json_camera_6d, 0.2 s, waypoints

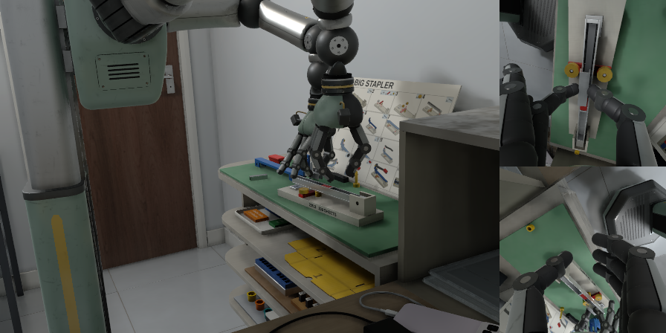R 172 6 966, 6 97 25, -100 6 -2, 26, tips 0 -23 145, 23 21 147, 0 21 147, -23 21 147. L 158 9 1233, -8 98 16, 85 -2 53, 8, tips 0 14 145, 23 -84 143, 0 -11 146, -23 -77 145. Base. Camera 1203, -6 -97 -25
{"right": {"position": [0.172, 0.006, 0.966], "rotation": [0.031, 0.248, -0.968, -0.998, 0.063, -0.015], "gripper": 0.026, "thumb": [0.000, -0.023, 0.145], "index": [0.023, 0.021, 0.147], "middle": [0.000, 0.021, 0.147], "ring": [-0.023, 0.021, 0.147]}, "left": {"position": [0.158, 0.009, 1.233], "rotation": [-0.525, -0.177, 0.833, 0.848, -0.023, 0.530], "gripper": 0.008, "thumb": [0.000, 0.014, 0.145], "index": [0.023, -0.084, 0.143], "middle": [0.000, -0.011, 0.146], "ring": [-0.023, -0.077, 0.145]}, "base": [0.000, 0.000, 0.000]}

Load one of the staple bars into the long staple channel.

{"right": {"position": [0.172, 0.006, 0.966], "rotation": [0.031, 0.247, -0.968, -0.998, 0.063, -0.016], "gripper": 0.025, "thumb": [0.000, -0.023, 0.145], "index": [0.023, 0.020, 0.147], "middle": [0.000, 0.021, 0.147], "ring": [-0.023, 0.020, 0.147]}, "left": {"position": [0.158, 0.009, 1.233], "rotation": [-0.531, -0.177, 0.829, 0.844, -0.023, 0.536], "gripper": 0.000, "thumb": [0.000, 0.005, 0.141], "index": [0.023, -0.087, 0.141], "middle": [0.000, 0.003, 0.140], "ring": [-0.023, -0.077, 0.145]}, "base": [0.000, 0.000, 0.000]}
